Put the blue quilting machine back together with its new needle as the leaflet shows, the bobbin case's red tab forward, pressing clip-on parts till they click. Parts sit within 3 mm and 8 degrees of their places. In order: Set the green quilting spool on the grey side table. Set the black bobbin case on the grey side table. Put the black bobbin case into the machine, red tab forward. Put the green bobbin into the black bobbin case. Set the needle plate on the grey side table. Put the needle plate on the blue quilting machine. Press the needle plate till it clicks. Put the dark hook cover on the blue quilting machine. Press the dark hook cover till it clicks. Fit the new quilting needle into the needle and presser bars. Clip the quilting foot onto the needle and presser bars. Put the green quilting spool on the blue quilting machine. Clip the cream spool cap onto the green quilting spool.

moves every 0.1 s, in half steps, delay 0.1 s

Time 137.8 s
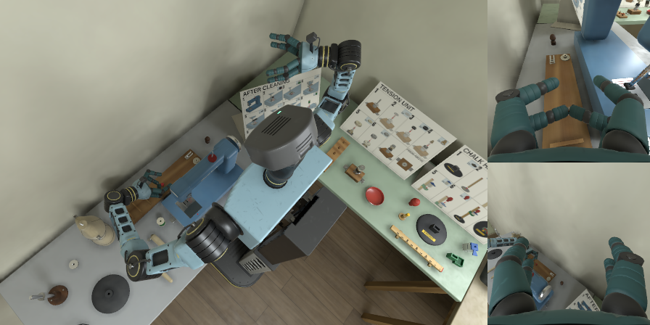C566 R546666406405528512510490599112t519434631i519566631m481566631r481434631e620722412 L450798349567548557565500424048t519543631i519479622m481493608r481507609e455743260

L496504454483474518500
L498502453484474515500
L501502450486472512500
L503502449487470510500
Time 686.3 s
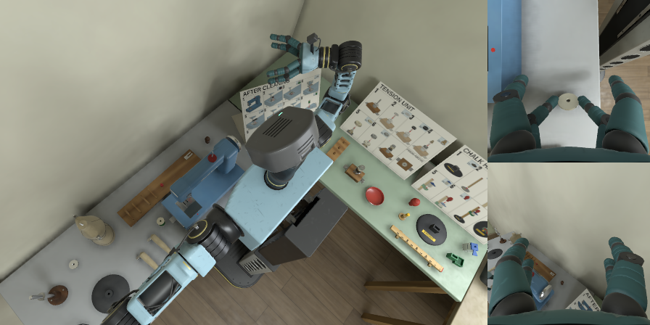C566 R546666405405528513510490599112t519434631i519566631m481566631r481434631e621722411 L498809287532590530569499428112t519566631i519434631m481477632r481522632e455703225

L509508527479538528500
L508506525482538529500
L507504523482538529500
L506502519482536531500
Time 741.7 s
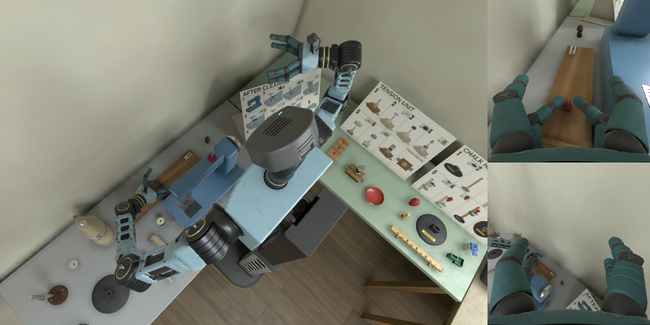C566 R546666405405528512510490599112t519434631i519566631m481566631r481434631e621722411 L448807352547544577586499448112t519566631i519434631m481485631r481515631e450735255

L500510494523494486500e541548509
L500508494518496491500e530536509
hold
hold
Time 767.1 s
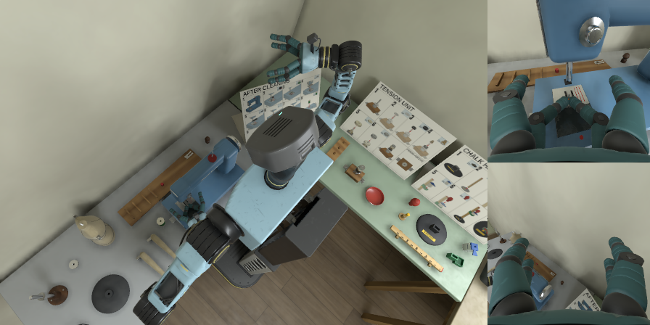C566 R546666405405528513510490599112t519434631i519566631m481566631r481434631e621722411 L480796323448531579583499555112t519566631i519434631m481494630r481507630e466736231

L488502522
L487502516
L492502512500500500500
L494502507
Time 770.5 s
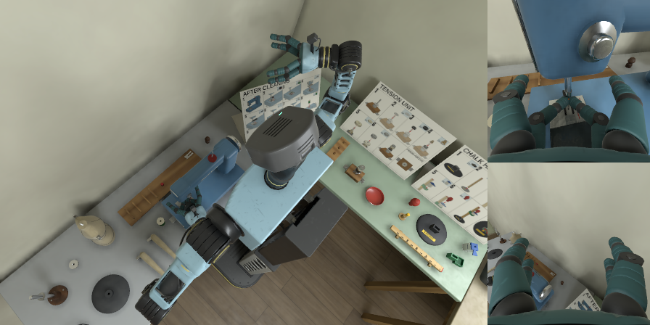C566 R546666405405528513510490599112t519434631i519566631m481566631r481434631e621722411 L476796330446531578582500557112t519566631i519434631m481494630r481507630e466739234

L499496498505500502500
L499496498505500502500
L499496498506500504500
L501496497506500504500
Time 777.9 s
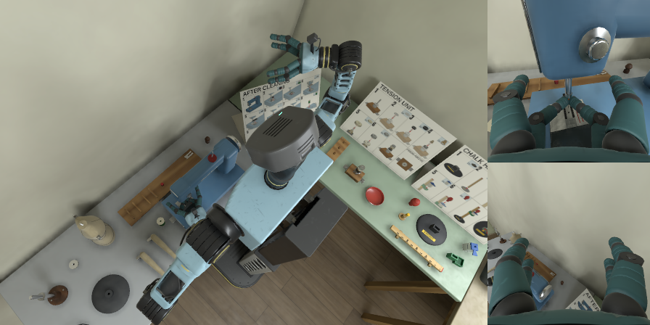C566 R546666405405528513510490599112t519434631i519566631m481566631r481434631e621722411 L476795329445523581583500556112t519566631i519434631m481494630r481507630e467740235

hold
hold
hold
hold
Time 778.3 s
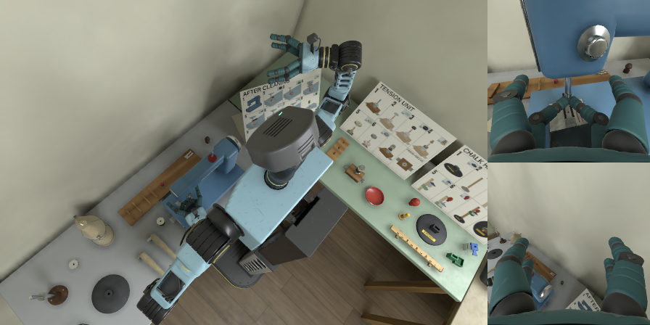C566 R546666405405528513510490599112t519434631i519566631m481566631r481434631e621722411 L476795330445523581583500556112t519566631i519434631m481494630r481507630e467740235

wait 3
L499498498
L499496498
hold
L500496500
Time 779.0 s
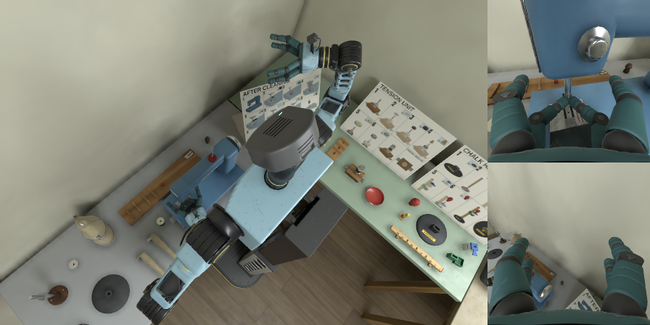C566 R546666405405528513510490599112t519434631i519566631m481566631r481434631e621722411 L476795329445523581583500556112t519566631i519434631m481494630r481507630e467740235

L501496497
L501494497
hold
L499496498
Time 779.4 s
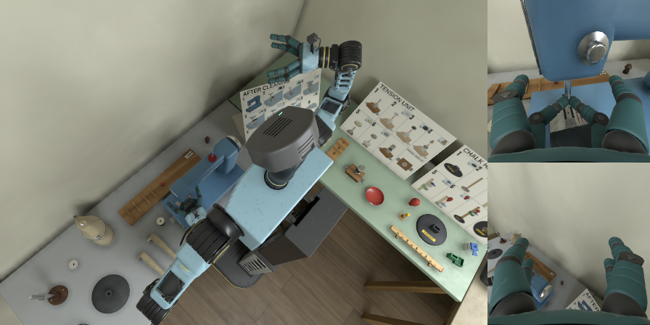C566 R546666405405528513510490599112t519434631i519566631m481566631r481434631e621722411 L476794329445523581583500556112t519566631i519434631m481494630r481507630e467739234

L500496500
L500494500e493498505
hold
hold
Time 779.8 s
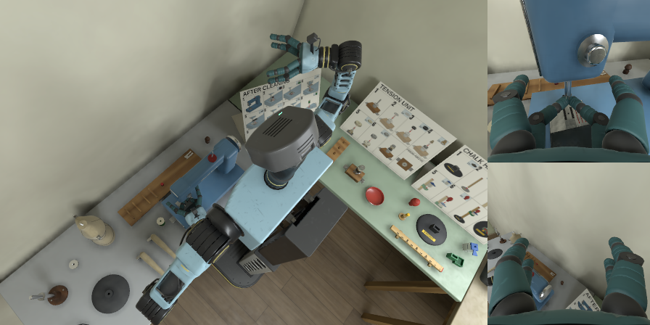C566 R546666405405528513510490599112t519434631i519566631m481566631r481434631e621722411 L476793330445523581583500556112t519566631i519434631m481493630r481507630e466739235

hold
L501498497
hold
hold
hold
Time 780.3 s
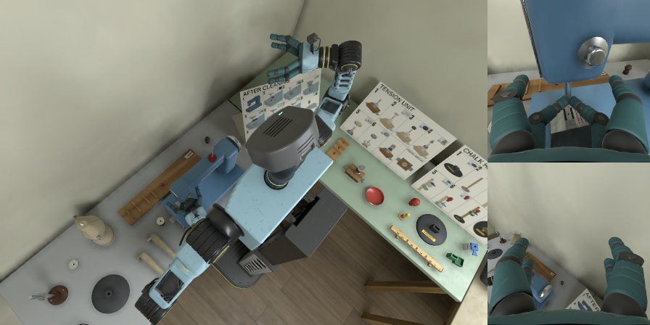C566 R546666405405528513510490599112t519434631i519566631m481566631r481434631e620722411 L476793330445523581583500556112t519566631i519434631m481493630r481507630e466739235

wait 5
L501500497
L501502497
hold
L502502499
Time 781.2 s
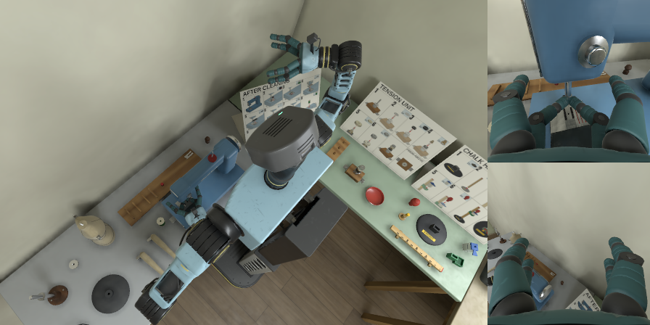C566 R546666405405528513510490599112t519434631i519566631m481566631r481434631e620722411 L476793329445523581583500556112t519566631i519434631m481493630r481507630e466739235

L502502499
L500502500
L499502498
hold
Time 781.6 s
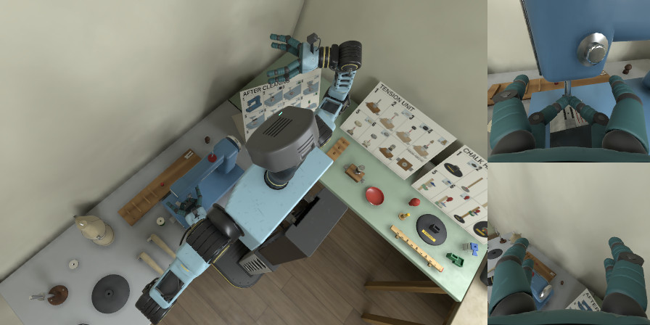C566 R546666405405528513510490599112t519434631i519566631m481566631r481434631e620722411 L476794330445523581583500556112t519566631i519434631m481494629r481507630e466739235

hold
hold
hold
hold
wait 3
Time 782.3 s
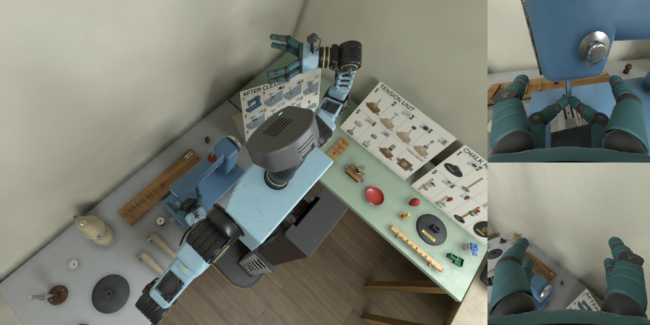C566 R546666405405528513510490599112t519434631i519566631m481566631r481434631e620722411 L476794329445523581583500556112t519566631i519434631m481494629r481507630e466739235

L502502499
hold
hold
L500502500
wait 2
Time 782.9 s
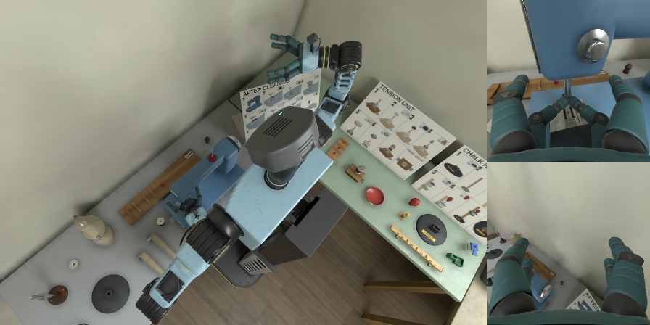C566 R546666405405528513510490599112t519434631i519566631m481566631r481434631e620722411 L476794330445523581583500556112t519566631i519434631m481494629r481507630e467740235

hold
L501500497
hold
hold
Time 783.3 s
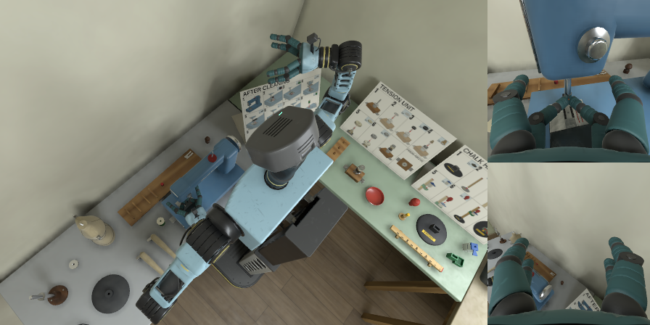C566 R546666405405528513510490599112t519434631i519566631m481566631r481434631e620722411 L476795330445523581583500556112t519566631i519434631m481494629r481507630e467740235

hold
hold
Rt500505500m500498499r500502499
Rt500512501m500494501r500506501
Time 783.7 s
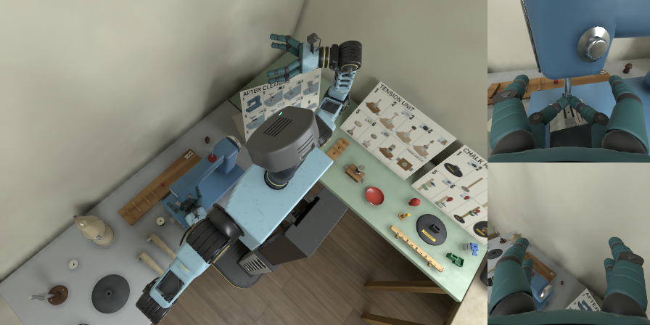C566 R546666405405528513510490599112t519435631i519566631m481565631r481435631e620722411 L476795329445523581583500556112t519566631i519434631m481494629r481507630e467740235

Rt500527504m500480505r500520505
Rt500536502m500480504r500520504
Rt500535499m500480504r500520504
Rt500534494m500480502r500520502
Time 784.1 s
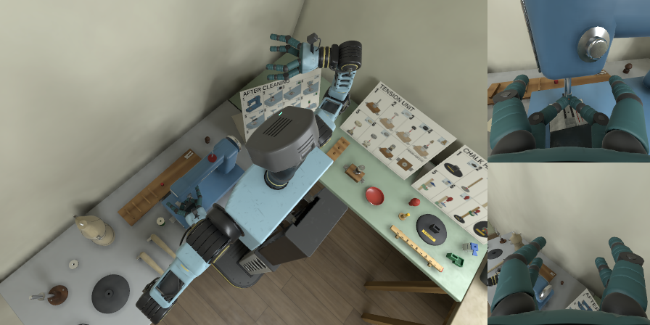C566 R546666405405528513510490599084t519465635i519566631m481549635r481451635e620722411 L476795329445523581583500556112t519566631i519434631m481494629r481507630e467740235

Rt500532489m500480500r500520500
Rt500530485m500480499r500520499
Rt500527481m500484498r500516498
Rt500523481m500488497r500513497
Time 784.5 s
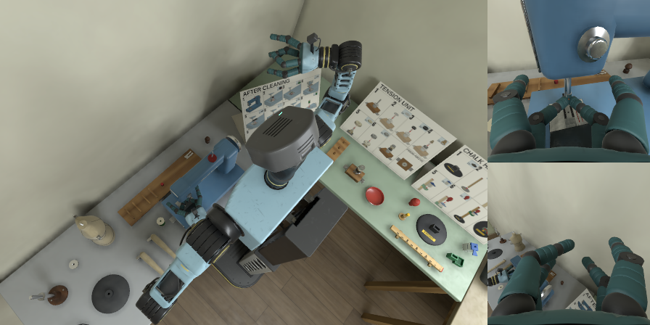C566 R546666405405528513510490599041t519509619i519566631m481525635r481475635e620722411 L476795329445523581583500556112t519566631i519434631m481494629r481507630e467740235

Rt500516485m500491497r500509497
Rm500493497r500507497
hold
Rt500501499m500497498
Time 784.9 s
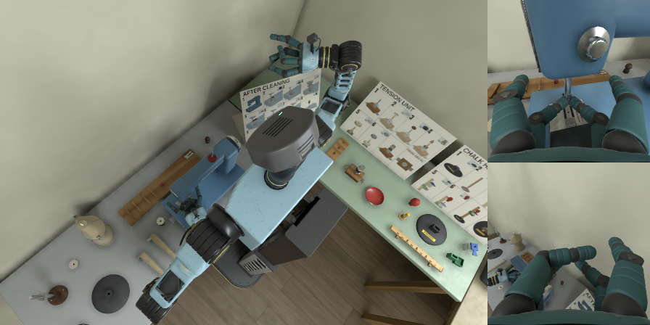C566 R546666405405528513510490599026t519524604i519566631m481516632r481484632e620722411 L476795329445523581583500556112t519566631i519434631m481494629r481507630e467740235

Rm500498499
Rr500501499
R500498496
hold
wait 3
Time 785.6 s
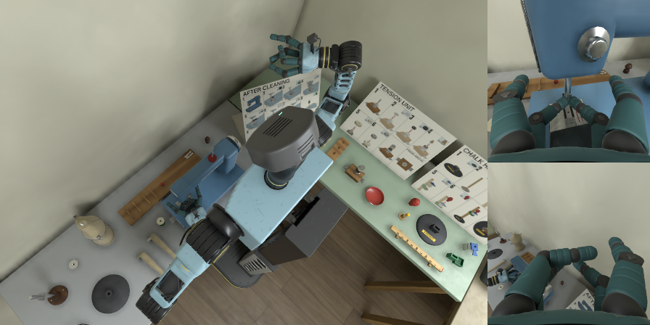C566 R546666405405528513510490599025t519524604i519566631m481514631r481486631e621722411 L476795329445523581583500556112t519566631i519434631m481494629r481507630e467740235

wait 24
L500498500499498498500
L500496500497498497500
L500496500494498496500
L499496498494500496500
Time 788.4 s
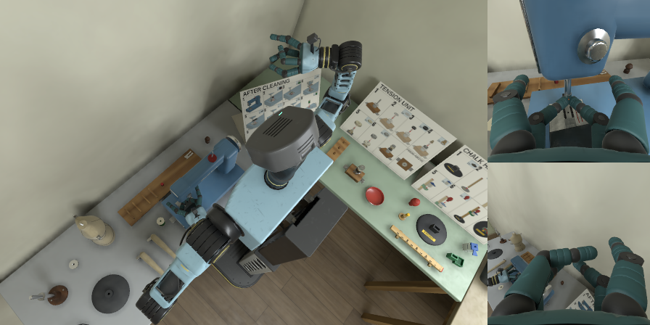C566 R546666405405528513510490599025t519524604i519566631m481514631r481486631e621722411 L476794330445525580582500557112t519566631i519434631m481494629r481507630e466739235

L499496498494500496500
L499494498495500498500
L499496498497500497500
hold
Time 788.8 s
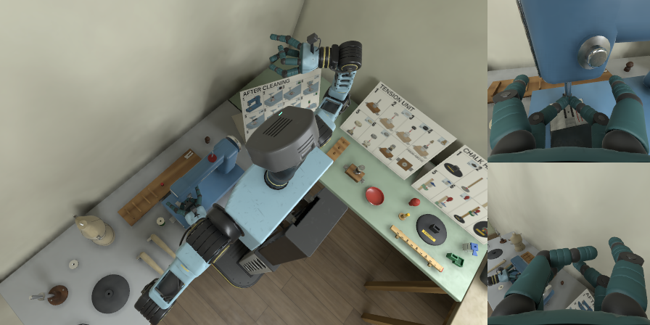C566 R546666405405528513510490599025t519524604i519566631m481514631r481486631e621722411 L476794330445528579582500557112t519566631i519434631m481494629r481507630e466739235

hold
hold
L502500499t500497499
Lt500492502
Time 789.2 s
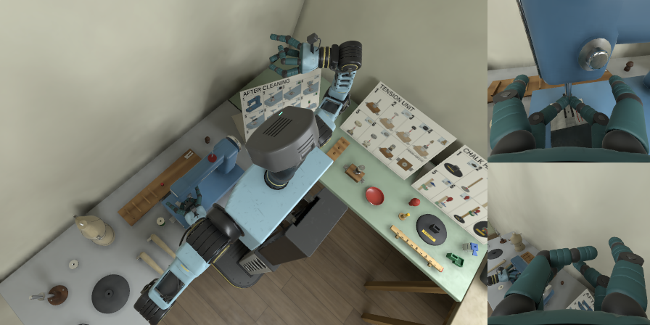C566 R546666405405528513510490599025t519524604i519566631m481514631r481486631e621722411 L476794330446529579582499557112t519566631i519434631m481494629r481507630e466738234

Lt500483504
Lt500481504
Lt500485502
Lt500490500
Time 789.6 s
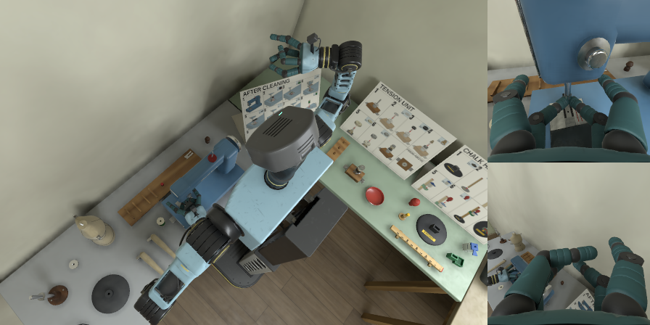C566 R546666405405528513510490599025t519524604i519566631m481514631r481486631e621722411 L476794330446529579582499557096t519546635i519434631m481494629r481507630e466738234

Lt500492499
Lt500492499
hold
hold
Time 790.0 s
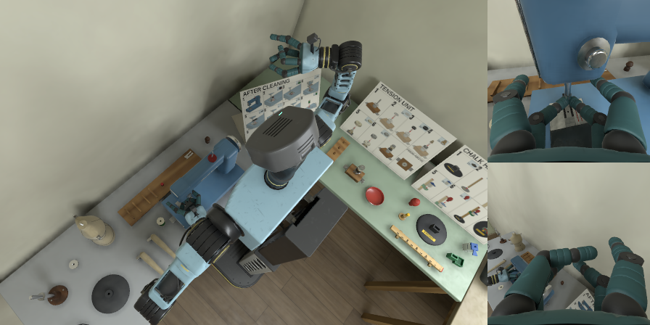C566 R546666405405528513510490599025t519524604i519566631m481514631r481486631e621722411 L476794330446529579582499557088t519538634i519434631m481494629r481507630e466738234

hold
hold
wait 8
L499498498500508500500
L499500498500514500500
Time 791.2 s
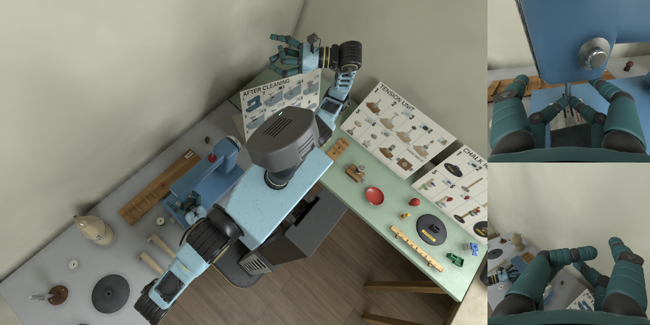C566 R546666405405528513510490599025t519524604i519566631m481514631r481486631e621722411 L476794330446529579583499556086t519536634i519434631m481494629r481507630e466738234

L497500499500522500500
L497500499500524500500
L499498498500524500500
L498498496500524500500
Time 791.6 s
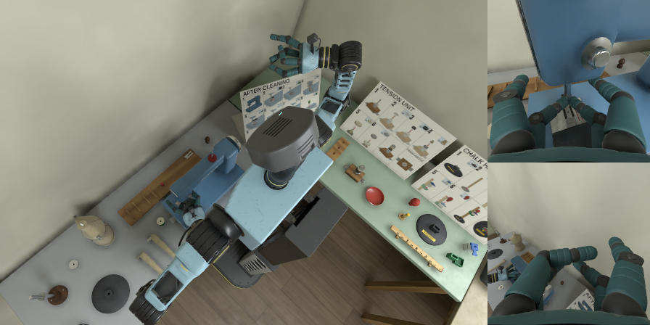C566 R546666405405528513510490599025t519524604i519566631m481514631r481486631e621722411 L476794330456529585589499546086t519536634i519434631m481494629r481507630e463734233

L498500496500524500500
L499500498500524500500
L499500498500524500500
L499500498500524500500
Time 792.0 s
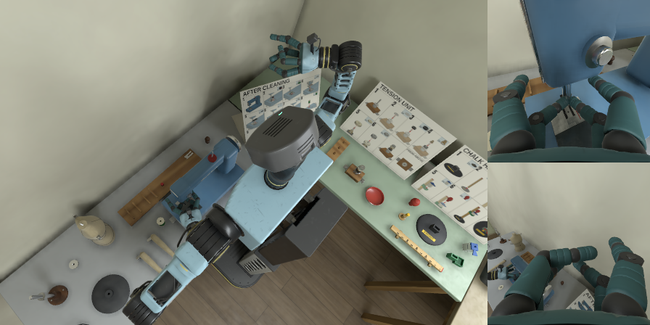C566 R546666405405528513510490599025t519524604i519566631m481514631r481486631e621722411 L476794330468529590594499534086t519536634i519434631m481494629r481507630e460729232

L499498498501524502500
L499500498500524500500
L499500498500518500500
hold
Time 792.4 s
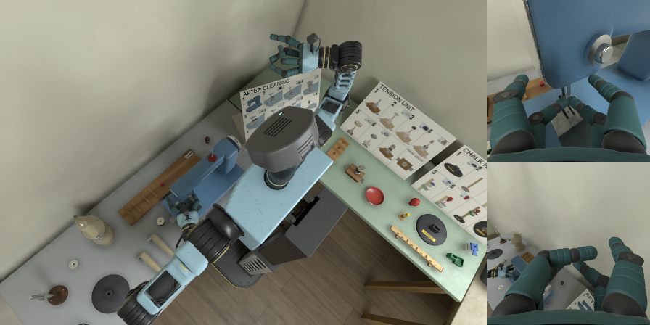C566 R546666405405528513510490599025t519524604i519566631m481514631r481486631e621722411 L476794330478529593597500523086t519536634i519434631m481494629r481507630e458726231

hold
hold
hold
hold
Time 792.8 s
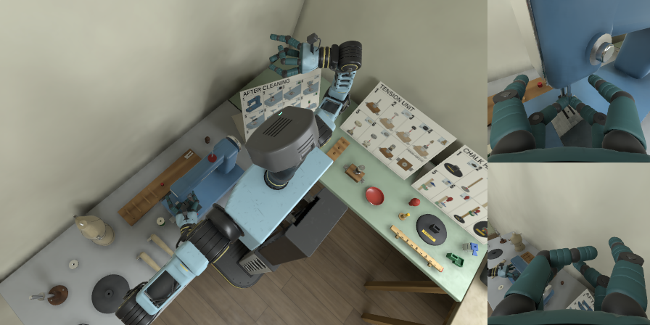C566 R546666405405528513510490599025t519524604i519566631m481514631r481486631e621722411 L476794330481529594598500520086t519536634i519434631m481494629r481507630e457725231

hold
hold
hold
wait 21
L502498499500490500500
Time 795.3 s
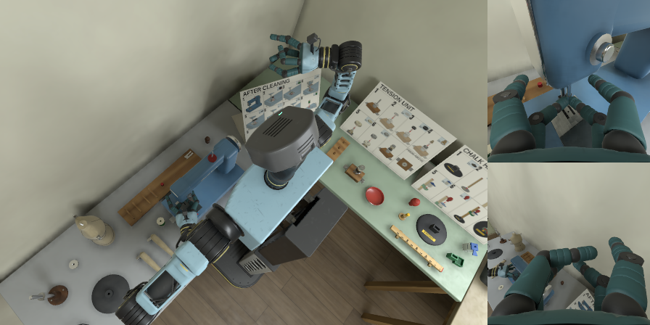C566 R546666405405528513510490599025t519524604i519566631m481514631r481486631e621722411 L476794330481529594598500520086t519536634i519434631m481494629r481507630e457725231

L502498499500480500500
L504500498500472500500
L504500498498470501500
L504502498498468501500
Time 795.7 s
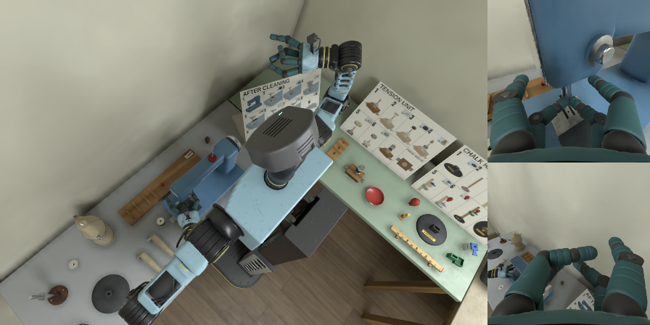C566 R546666405405528513510490599025t519524604i519566631m481514631r481486631e621722411 L476794330472529592595500530086t519536634i519434631m481494629r481507630e459727231

L502502499497468499500
L502502499497468499500
L503502501497468497500
L503502501497472497500
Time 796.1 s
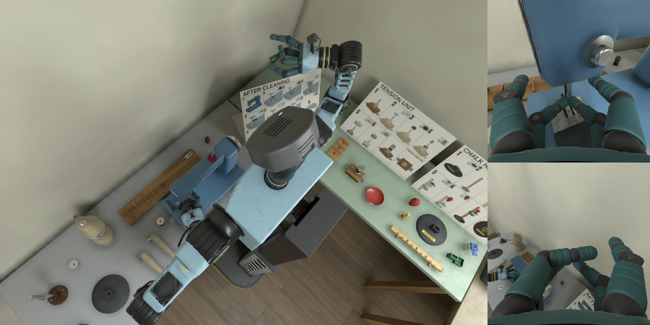C566 R546666405405528513510490599025t519524604i519566631m481514631r481486631e621722411 L476794330455530584588500548086t519536634i519434631m481494629r481507630e463734233

L503504501497476497500
L502504499
L502504499497492499500
L501504497
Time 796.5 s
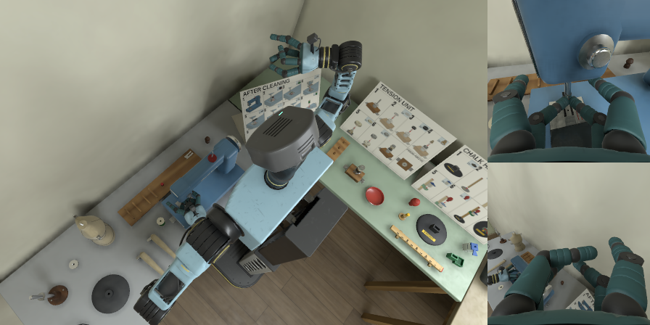C566 R546666405405528513510490599025t519524604i519566631m481514631r481486631e621722411 L476795330447532578583499556086t519536634i519434631m481494629r481507630e466738234

L499504498
L499504498
Le494500507
L503502497
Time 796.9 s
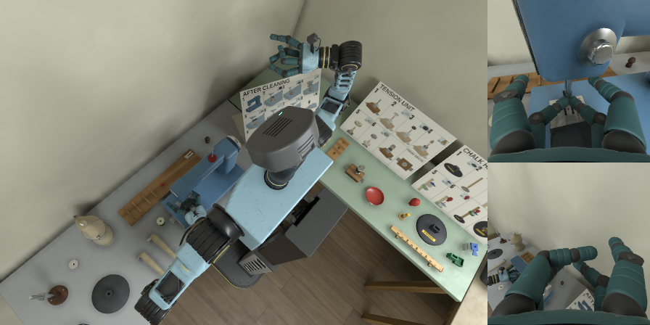C566 R546666405405528513510490599025t519524604i519566631m481514631r481486631e621722411 L476795330446533578582500557086t519536634i519434631m481494629r481507630e466738234

L504500494
L505500491
L506500489
L508500488
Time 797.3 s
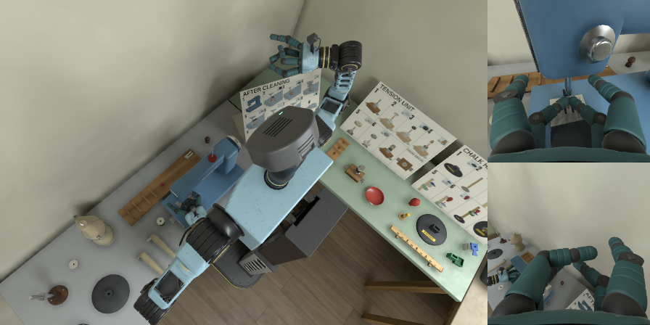C566 R546666405405528513510490599025t519524604i519566631m481514631r481486631e621722411 L476796329446533578582500557086t519536634i519434631m481494629r481507630e466738235

L508500488
hold
hold
hold
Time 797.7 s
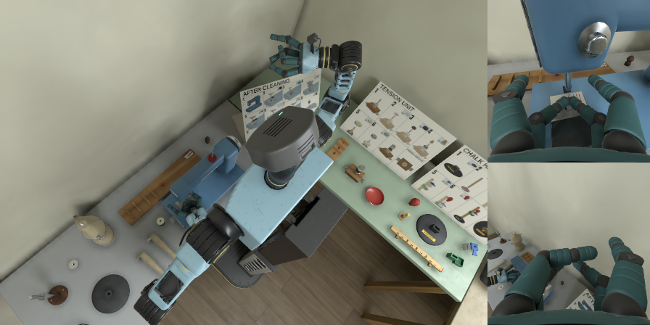C566 R546666405405528513510490599025t519524604i519566631m481514631r481486631e621722411 L477796327446533578582500557086t519536634i519434631m481494629r481507630e466738234

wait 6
L506498489
L513494479
L516492465500504500500
L515490457503506501500
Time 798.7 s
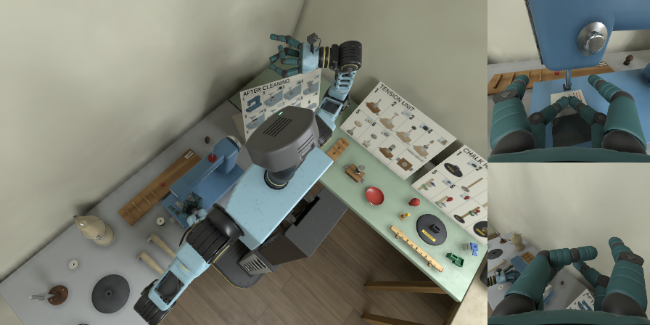C566 R546666405405528513510490599025t519524604i519566631m481514631r481486631e621722411 L479795325447533578582500557086t519536634i519434631m481494629r481507630e466737233

L508488449503512503500
L501488444506516504500
L492488443508520503500
L484488444509522505500
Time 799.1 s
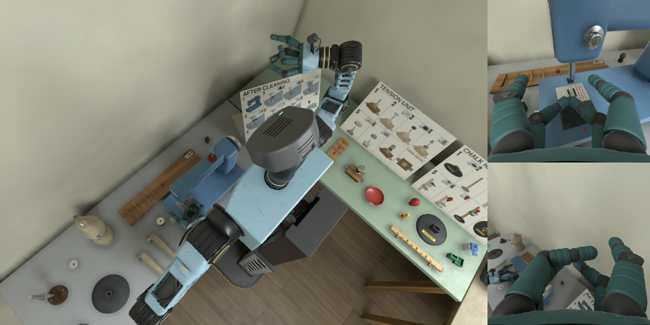C566 R546666405405528512510490599025t519524604i519566631m481514631r481486631e621722411 L480793318451531582586500551086t519536634i519434631m481494629r481507630e464732230

L475492450508522503500
L466494458508524503500
L455498469506524504500
L446500479505524502500
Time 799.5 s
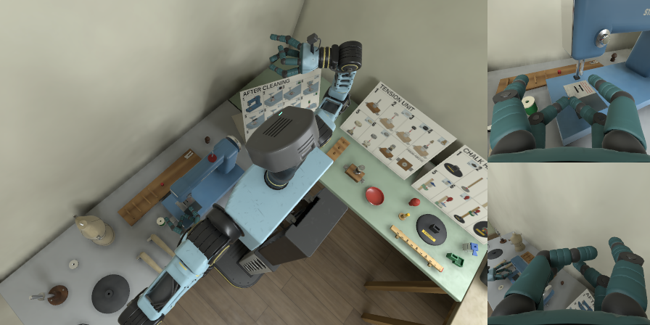C566 R546666405405528513510490599025t519524604i519566631m481514631r481486631e620722411 L476792310462526589592499540086t519536634i519434631m481494629r481507630e460722226

L441502487503524503500
L436504496503522501500
L435506505503522501500
L434508514503522501500
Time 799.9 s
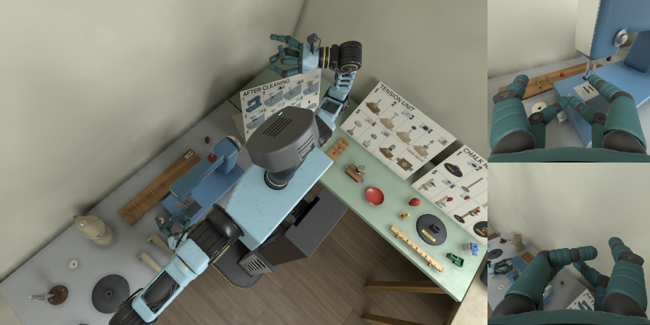C566 R546666405405528513510490599025t519524604i519566631m481514631r481486631e620722411 L467792309473524593596499528086t519536634i519434631m481494629r481507630e457715226

L434510525501520502500
L439512531498520501500
L442512539497520499500
L446510543497520499500
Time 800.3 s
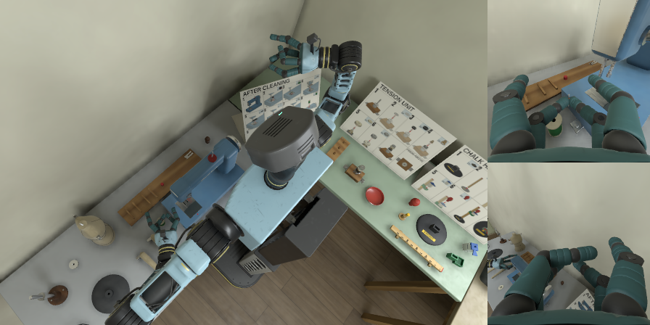C566 R546666405405528513510490599025t519524604i519566631m481514631r481486631e621722411 L456794314486523596599500514086t519536634i519434631m481494629r481507630e455713228

L450510546497520499500
L453508549496520502500
L459508553496522502500
L462508556496522502500
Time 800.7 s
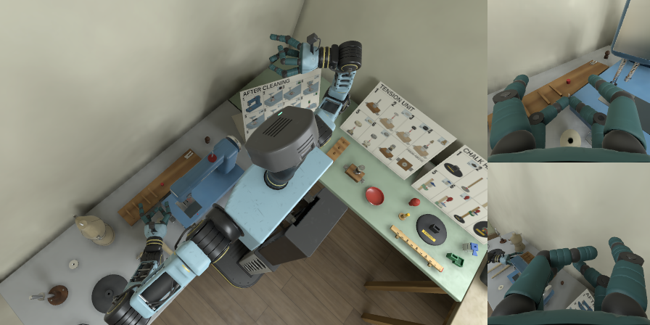C566 R546666405405528513510490599025t519524604i519566631m481514631r481486631e621722411 L449796321496524597600499504086t519536634i519434631m481494629r481507630e454715230

L470506560496522500500
L477506559494524500500
L485504558494524500500
L490504556496524502500
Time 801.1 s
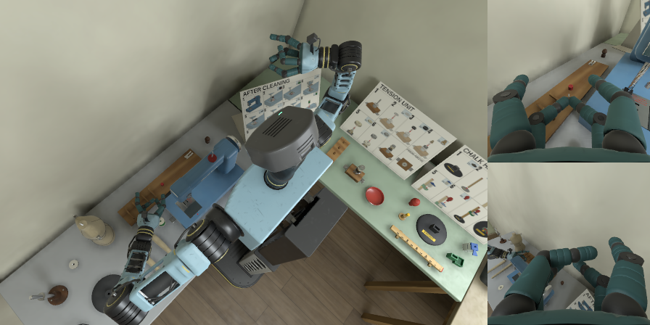C566 R546666405405528513510490599025t519524604i519566631m481514631r481486631e621722411 L444797331510527596599499490086t519536634i519434631m481494629r481507630e451720236

L496504554496524502500
L501502551496526502500
L504502548496526502500
L505502545496526502500
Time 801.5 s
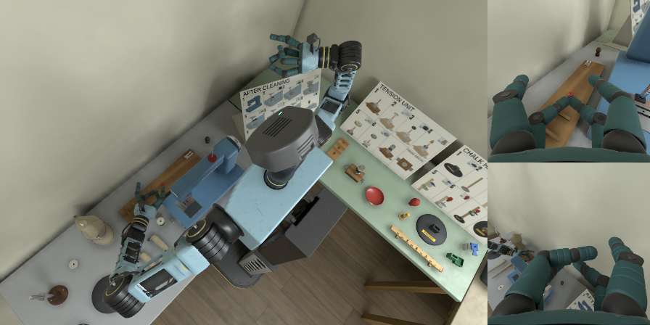C566 R546666405405528513510490599025t519524604i519566631m481514631r481486631e621722411 L444798339522528594597500478086t519536634i519434631m481494629r481506630e448722241

L508502542496524502500t500494498
L510500539496524502500
L512500534496522502500t500495498
L512500530498522501500
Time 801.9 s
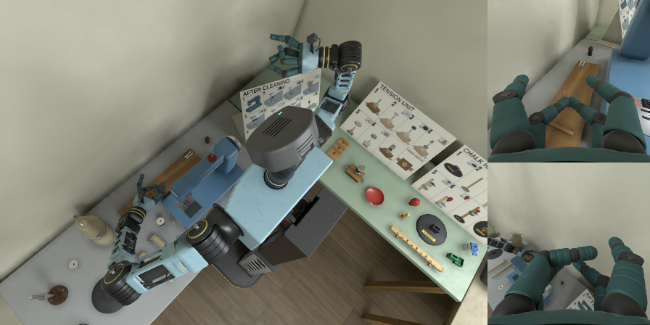C566 R546666405405528513510490599025t519524604i519566631m481514631r481486631e621722411 L445798346535530589593500463080t519530632i519434631m481495629r481506630e445725250

L512500525498520501500
L511500521498518501500
L510500520498514501500
L509502516498512501500
